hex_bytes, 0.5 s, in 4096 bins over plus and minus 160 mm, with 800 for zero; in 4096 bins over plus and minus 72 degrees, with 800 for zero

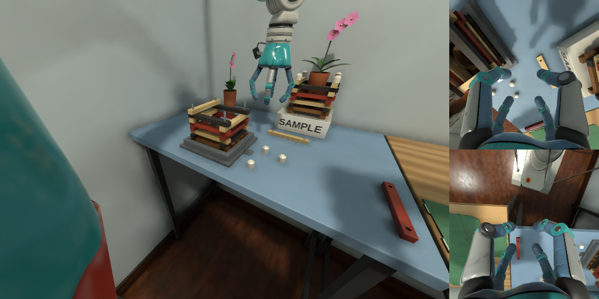R 200 81 28, 0 100 1, -25 -1 97, 44, tips 0 -28 123, 28 0 123, 0 29 123, -28 0 123. L 129 108 447, -1 100 0, 36 0 93, 58, tips 0 36 123, 36 0 123, 0 -36 123, -36 0 123. Base. Head 45 33. Camera 245, 0 54 84, 100 0 0

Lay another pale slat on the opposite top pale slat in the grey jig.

800800800800800800A77800800800800800800800800800800800800483938B7A7F67F150488D800800800800800800800800800800800800800800800800800
